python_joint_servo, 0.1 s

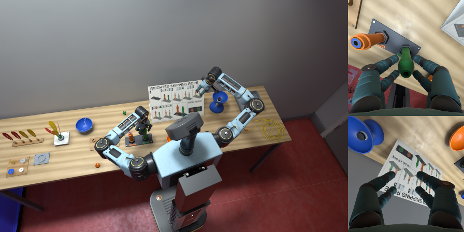R joints 99 75 -86 105 -87 86 97, 492 -346 322, 24 10 -97, -39 92 0, 42, tips 19 -29 131, 19 29 131, -19 29 131, -19 -29 131. L joints 65 35 -78 103 -110 91 -7, 446 104 140, 0 -1 -100, 30 -95 1, 28, tips 19 22 131, 19 -22 131, -19 -22 131, -19 22 131. Torso joints 767. Base. Camera -336 275 1541, 49 -25 -84, -39 -92 4
right.servo_j([1.726, 1.315, -1.500, 1.839, -1.514, 1.509, 1.701])
right.gripper.move(0.042)
right.move_thumb(0.019, -0.029, 0.131)
right.move_index(0.019, 0.029, 0.131)
right.move_middle(-0.019, 0.029, 0.131)
right.move_ring(-0.019, -0.029, 0.131)
left.servo_j([1.143, 0.614, -1.360, 1.796, -1.920, 1.595, -0.126])
left.gripper.move(0.028)
left.move_thumb(0.019, 0.022, 0.131)
left.move_index(0.019, -0.022, 0.131)
left.move_middle(-0.019, -0.022, 0.131)
left.move_ring(-0.019, 0.022, 0.131)
torso.move(0.767)
base.move(0.000, 0.000, 0.000)

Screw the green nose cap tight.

left.servo_j([1.087, 0.598, -1.294, 1.796, -1.965, 1.641, 0.586])
left.move_index(0.019, -0.023, 0.131)
left.move_middle(-0.019, -0.022, 0.132)
left.move_ring(-0.019, 0.023, 0.131)
